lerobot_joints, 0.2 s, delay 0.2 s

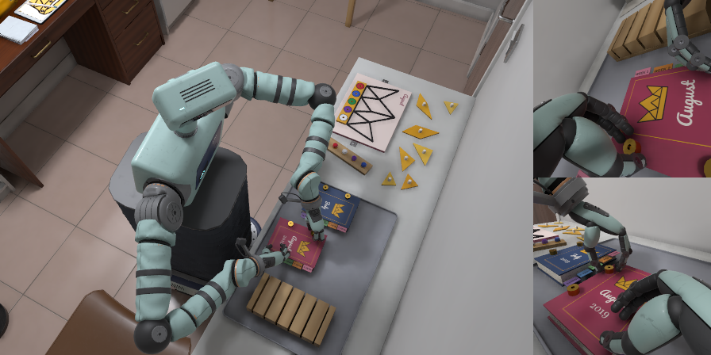R joints 40 80 -62 135 30 -23 104, 373 -126 47, -15 69 -71, 97 22 1, 23, tips 13 22 104, 20 57 105, 5 58 105. L joints 84 38 -80 109 65 -67 74, 470 -39 46, 0 0 -100, -71 70 0, 23, tips 14 -21 104, 20 -56 105, 5 -57 105. Torso joints 189. Base. Camera 547 -639 1438, -18 46 -87, 94 33 -2
{"right_j1.pos": 40.1, "right_j2.pos": 80.0, "right_j3.pos": -62.4, "right_j4.pos": 135.4, "right_j5.pos": 30.3, "right_j6.pos": -22.7, "right_j7.pos": 104.0, "right_grip.pos": 28, "right_thumb_x.pos": 12.8, "right_thumb_y.pos": 21.9, "right_thumb_z.pos": 104.1, "right_index_x.pos": 19.5, "right_index_y.pos": 56.7, "right_index_z.pos": 104.9, "right_middle_x.pos": 5.1, "right_middle_y.pos": 57.7, "right_middle_z.pos": 104.8, "left_j1.pos": 83.9, "left_j2.pos": 38.1, "left_j3.pos": -80.4, "left_j4.pos": 108.8, "left_j5.pos": 64.5, "left_j6.pos": -66.5, "left_j7.pos": 74.0, "left_grip.pos": 29, "left_thumb_x.pos": 14.3, "left_thumb_y.pos": -20.8, "left_thumb_z.pos": 104.5, "left_index_x.pos": 19.9, "left_index_y.pos": -56.4, "left_index_z.pos": 105.3, "left_middle_x.pos": 5.0, "left_middle_y.pos": -56.9, "left_middle_z.pos": 105.2, "t1.pos": 189.0, "forward.pos": 0.0, "left.pos": 0.0, "turn_left.pos": 0.0}

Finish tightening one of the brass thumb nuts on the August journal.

{"right_j1.pos": 40.2, "right_j2.pos": 79.6, "right_j3.pos": -62.9, "right_j4.pos": 134.9, "right_j5.pos": 30.4, "right_j6.pos": -22.8, "right_j7.pos": 103.8, "right_grip.pos": 30, "right_thumb_x.pos": 12.5, "right_thumb_y.pos": 22.3, "right_thumb_z.pos": 104.2, "right_index_x.pos": 19.5, "right_index_y.pos": 56.5, "right_index_z.pos": 104.9, "right_middle_x.pos": 3.8, "right_middle_y.pos": 61.3, "right_middle_z.pos": 106.4, "left_j1.pos": 85.9, "left_j2.pos": 38.6, "left_j3.pos": -80.6, "left_j4.pos": 110.0, "left_j5.pos": 66.1, "left_j6.pos": -67.9, "left_j7.pos": 76.4, "left_grip.pos": 29, "left_thumb_x.pos": 13.7, "left_thumb_y.pos": -20.4, "left_thumb_z.pos": 104.7, "left_index_x.pos": 19.9, "left_index_y.pos": -56.2, "left_index_z.pos": 105.3, "left_middle_x.pos": 5.1, "left_middle_y.pos": -57.4, "left_middle_z.pos": 105.1, "t1.pos": 189.6, "forward.pos": 0.1, "left.pos": 0.0, "turn_left.pos": 0.0}
